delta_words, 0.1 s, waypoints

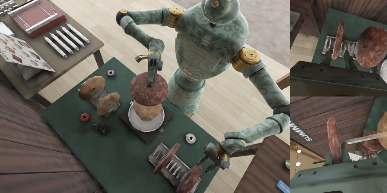R 42 608 364, -15 1 -99, 1 100 1, 18. L 312 827 11, -46 74 -48, -73 -1 68, 36. Base. Camera 1018, 3 90 43, 100 -3 0

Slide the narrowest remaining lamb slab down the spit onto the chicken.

R left 1 down 28 near 3 tipaway 0 close 18 L right 0 tipaway 0 B500500499
